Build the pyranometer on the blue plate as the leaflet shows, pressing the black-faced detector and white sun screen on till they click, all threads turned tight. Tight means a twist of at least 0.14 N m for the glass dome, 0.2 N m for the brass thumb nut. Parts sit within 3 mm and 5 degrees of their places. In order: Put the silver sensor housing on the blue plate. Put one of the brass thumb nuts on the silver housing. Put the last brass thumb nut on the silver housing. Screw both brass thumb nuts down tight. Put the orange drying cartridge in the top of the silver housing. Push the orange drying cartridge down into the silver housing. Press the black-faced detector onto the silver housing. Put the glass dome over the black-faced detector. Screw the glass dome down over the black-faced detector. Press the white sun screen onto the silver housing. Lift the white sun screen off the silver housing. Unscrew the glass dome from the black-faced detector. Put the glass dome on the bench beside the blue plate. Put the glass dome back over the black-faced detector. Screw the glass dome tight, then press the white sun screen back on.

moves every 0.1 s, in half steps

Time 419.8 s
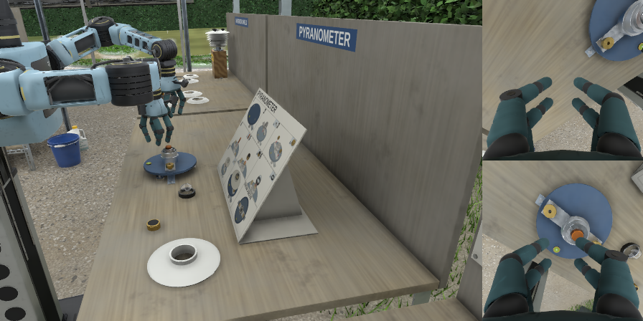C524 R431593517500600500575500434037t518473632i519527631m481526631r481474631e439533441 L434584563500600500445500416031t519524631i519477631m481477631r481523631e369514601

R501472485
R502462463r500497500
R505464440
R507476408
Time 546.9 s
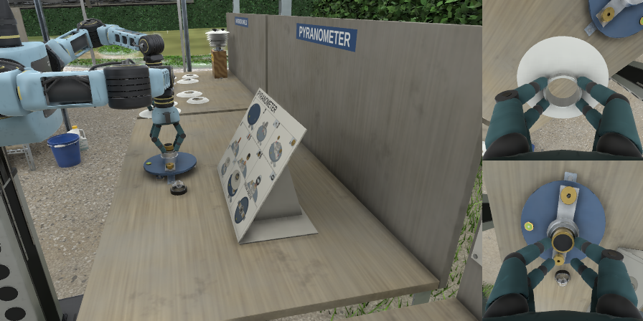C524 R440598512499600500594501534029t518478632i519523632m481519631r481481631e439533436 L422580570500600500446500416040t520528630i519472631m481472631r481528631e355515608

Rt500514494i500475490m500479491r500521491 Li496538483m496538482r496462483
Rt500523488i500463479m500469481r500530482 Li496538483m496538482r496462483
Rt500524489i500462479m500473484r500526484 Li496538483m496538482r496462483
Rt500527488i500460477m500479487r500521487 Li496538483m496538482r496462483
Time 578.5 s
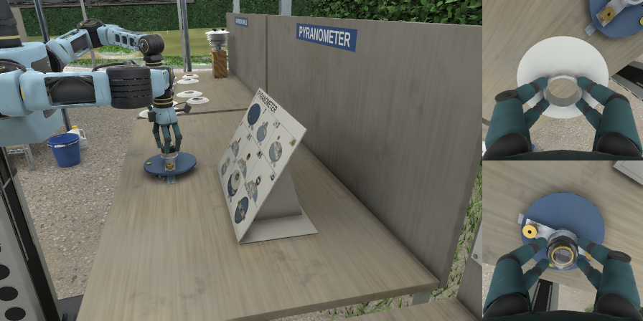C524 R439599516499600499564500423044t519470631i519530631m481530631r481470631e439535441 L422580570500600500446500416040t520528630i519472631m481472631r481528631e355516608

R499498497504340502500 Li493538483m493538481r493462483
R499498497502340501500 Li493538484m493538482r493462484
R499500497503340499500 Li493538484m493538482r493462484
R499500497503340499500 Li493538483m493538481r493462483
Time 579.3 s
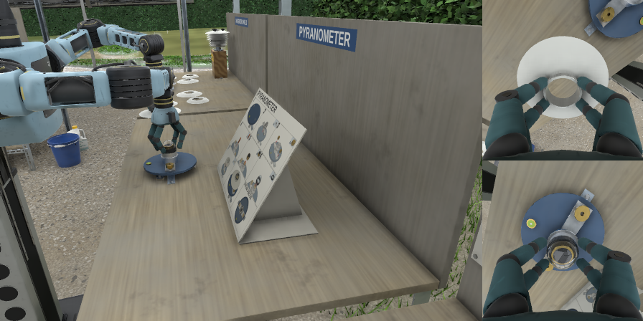C524 R439599516499600500567501574044t519470631i519530631m481530631r481470631e439534440 L422579570500600500446500416040t520528630i519472631m481472631r481528631e355515608

R496500498502388501500 Li493538483m493538481r493462483
R497500496500434500500 Li493538483m493538481r493462483
Li493538483m493538481r493462483
Li493538484m493538482r493462484
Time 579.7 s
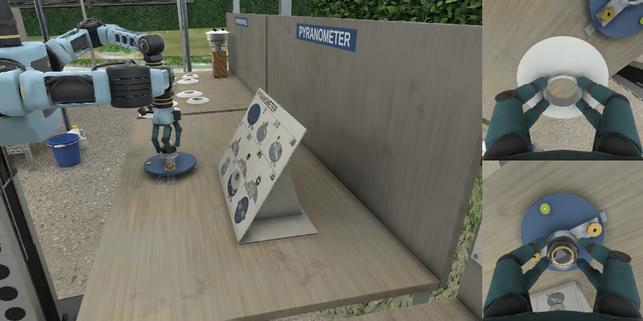C524 R439599516499600500525500597044t519470631i519530631m481530631r481470631e439534440 L422580570500600500446500416040t520528630i519472631m481472631r481528631e356515608

Li493538484m493538482r493462484
Li493538483m493538481r493462483
Rt499505500i500496500m500495500r500504500 Li493538483m493538481r493462483
R498498499500504500500 Li493538483m493538481r493462483
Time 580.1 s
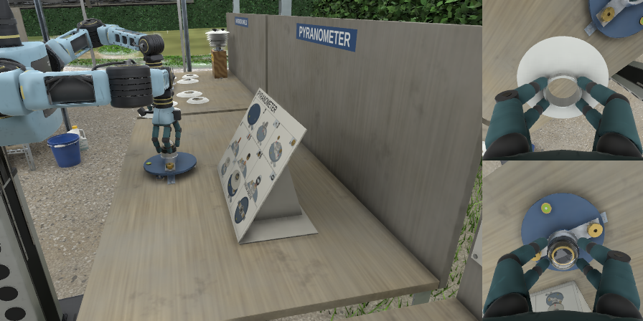C524 R439599516499600499524501597040t519472631i519528631m481528631r481472631e439534440 L422580570500600500446500416040t520528630i519472631m481472631r481528631e356515608

R498498499500516500500t500505500i500496500m500495500r500504500 Li493538484m493538482r493462484
R499498497500554500500t500504500i500496500m500495500r500504500 Li493538484m493538482r493462484
R499500497500598500500t500501500i500499500m500499500r500501500 Li493538483m493538481r493462483
R499500497500634500500t500505498i500494499m500493498r500506499 Li493538483m493538481r493462483
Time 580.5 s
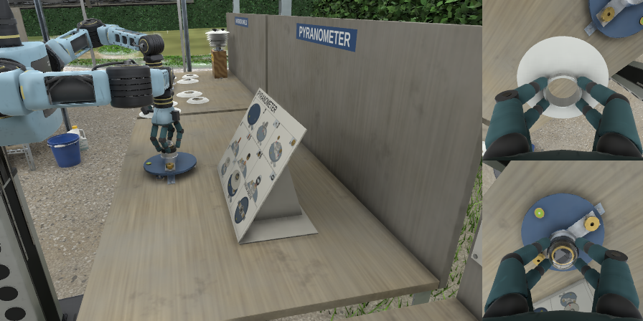C524 R439599516499600499552501586035t519475631i519526631m481526631r481474631e439534441 L422580570500600500446500416040t520528630i519472631m481472631r481528631e356515608

R499500497498650499500t500508497i500489497m500487496r500511497 Li493538483m493538481r493462483
R499498497498658499500t500510497i500486496m500485495r500514496 Li493538484m493538482r493462484
R499498497498660499500m500486496 Li493538484m493538482r493462484
R499498497498660499500r500512497 Li493538483m493538481r493462483
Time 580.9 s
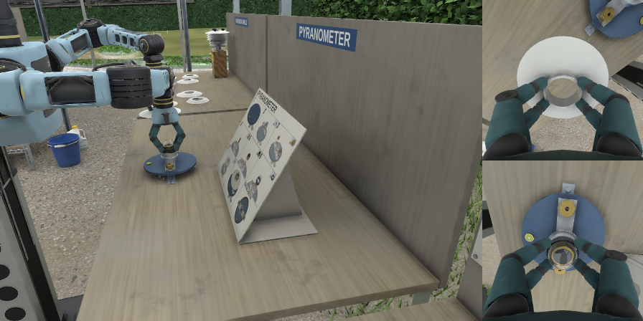C524 R439599516499600499598501519031t519476630i519524630m481524630r481476630e439535441 L422580570500600500446500416040t520528630i519472631m481472631r481528631e356515608

R497498496498660499500 Li493538483m493538481r493462483
R497498496498660499500 Li493538483m493538481r493462483
R497498496498660499500 Li493538484m493538482r493462484
R497498496498660499500 Li493538484m493538482r493462484
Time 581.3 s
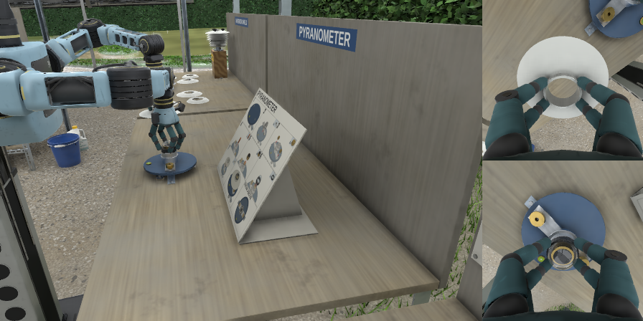C524 R439599516499600500579501439031t519476630i519524630m481524630r481476630e439535440 L422580570500600500446500416040t520528630i519472631m481472631r481528631e356515608

R497498496498660499500 Li493538483m493538481r493462483
R497498496498660499500 Li493538483m493538481r493462483
R497498496498660499500e500494504 Li493538483m493538481r493462483
R497498496496660498500 Li493538484m493538482r493462484
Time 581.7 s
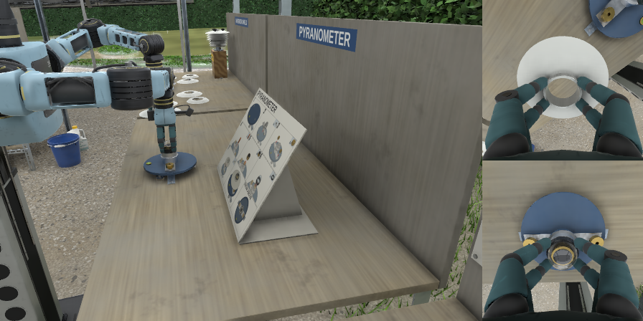C524 R439599516499600500506500400031t519476630i519524630m481524630r481476630e439535440 L422580570500600500446500416040t520528630i519472631m481472631r481528631e355515608

R497498496496660498500 Li493538484m493538482r493462484
R497498496498660499500 Li493538483m493538481r493462483
R497498496498660499500 Li493538483m493538481r493462483
R499498497498660499500 Li493538483m493538481r493462483
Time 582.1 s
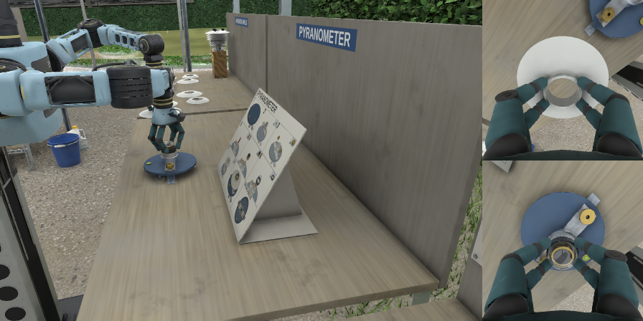C524 R439599516500600500429500430031t519476630i519524630m481524630r481476630e439534440 L422580570500600500446500416040t520528630i519472631m481472631r481528631e355515608

R499498497497660501500 Li493538484m493538482r493462484
R499498497497660501500 Li493538484m493538482r493462484
R499498497497660501500 Li493538483m493538481r493462483
R499498497498660499500 Li493538483m493538481r493462483
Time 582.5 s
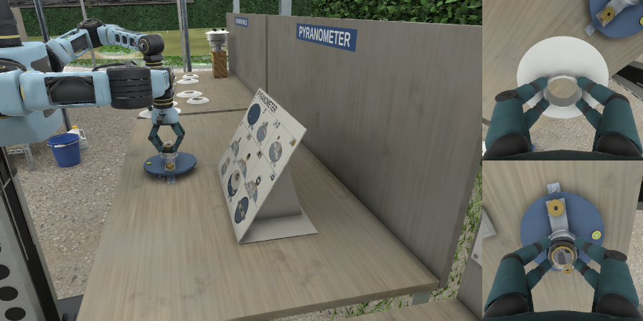C524 R439599516499600500400499507031t519477630i519524630m481524631r481476630e439535440 L422580570500600500446500416040t520528630i519472631m481472631r481528631e355515608

R497498496498662499500 Li493538483m493538481r493462483
R497498496498662499500 Li493538484m493538482r493462484
R499498497500652500500 Li493538484m493538482r493462484
R499498497500612500500 Li493538483m493538481r493462483
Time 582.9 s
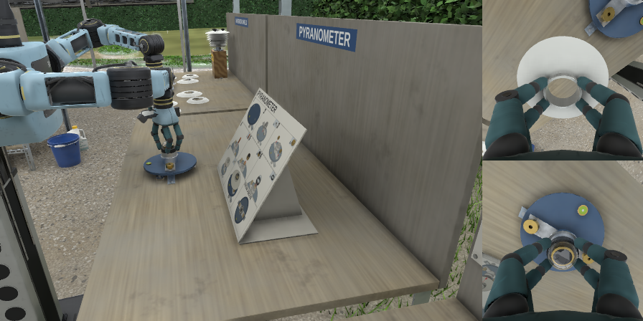C524 R439599516500600499439500579031t519477630i519524630m481524631r481476630e439535440 L422580570500600500446500416040t520528630i519472631m481472631r481528631e355515608

R499498497500566500500 Li493538483m493538481r493462483
Li493538483m493538481r493462483
Li493538484m493538482r493462484
Li493538484m493538482r493462484
